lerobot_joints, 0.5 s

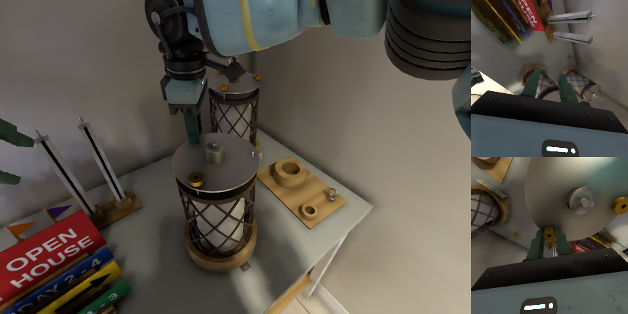R joints 146 0 -127 62 -44 79 152, 571 -20 1087, 0 1 -100, -96 26 0, 23. L joints 142 53 -84 128 -86 91 -30, 434 197 1177, 49 -7 -87, 84 -25 49, 36. Torso joints 436. Base. Head -12 41. Camera 180 -18 1355, 74 -16 -66, -21 -98 0
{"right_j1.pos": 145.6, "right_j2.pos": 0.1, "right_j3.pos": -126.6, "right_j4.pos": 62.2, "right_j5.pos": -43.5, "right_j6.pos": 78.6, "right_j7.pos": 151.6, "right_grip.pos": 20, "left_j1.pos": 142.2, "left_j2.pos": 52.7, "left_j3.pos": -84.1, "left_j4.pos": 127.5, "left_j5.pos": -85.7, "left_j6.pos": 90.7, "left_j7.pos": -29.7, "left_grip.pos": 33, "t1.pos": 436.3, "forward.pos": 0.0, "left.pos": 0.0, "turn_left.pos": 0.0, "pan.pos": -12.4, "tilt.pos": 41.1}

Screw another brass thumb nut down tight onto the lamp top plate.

{"right_j1.pos": 143.2, "right_j2.pos": 1.2, "right_j3.pos": -121.9, "right_j4.pos": 61.8, "right_j5.pos": -48.5, "right_j6.pos": 81.4, "right_j7.pos": 126.0, "right_grip.pos": 30, "left_j1.pos": 142.2, "left_j2.pos": 52.7, "left_j3.pos": -84.1, "left_j4.pos": 127.5, "left_j5.pos": -85.7, "left_j6.pos": 90.7, "left_j7.pos": -29.6, "left_grip.pos": 33, "t1.pos": 436.2, "forward.pos": -0.1, "left.pos": -0.1, "turn_left.pos": 0.0, "pan.pos": -12.4, "tilt.pos": 41.1}
